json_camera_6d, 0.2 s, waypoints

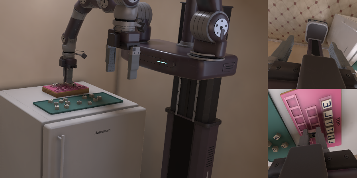R -353 -47 1941, -8 96 26, -63 -25 73, 20. L -39 -53 1096, -8 96 26, -65 -25 72, 94. Base. Camera 554, 8 -96 -26
{"right": {"position": [-0.353, -0.047, 1.941], "rotation": [-0.770, 0.105, -0.630, -0.633, -0.251, 0.732], "gripper": 0.020}, "left": {"position": [-0.039, -0.053, 1.096], "rotation": [-0.756, 0.109, -0.645, -0.650, -0.246, 0.719], "gripper": 0.094}, "base": [0.000, 0.000, 0.000]}

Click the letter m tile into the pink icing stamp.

{"right": {"position": [-0.360, -0.047, 1.949], "rotation": [-0.718, 0.123, -0.686, -0.691, -0.249, 0.679], "gripper": 0.000}, "left": {"position": [-0.039, -0.053, 1.096], "rotation": [-0.756, 0.109, -0.646, -0.650, -0.247, 0.719], "gripper": 0.094}, "base": [0.000, 0.000, 0.000]}
